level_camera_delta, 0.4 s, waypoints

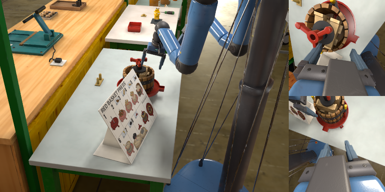R 238 723 1743, -51 84 -20, -37 0 93, 51. L 62 780 1596, -22 97 4, 98 22 0, 94. Base. Camera 1761, 2 53 85, 100 -3 0

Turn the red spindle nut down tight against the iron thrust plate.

R499500500500500500500 L447501546508465498500 B500500500
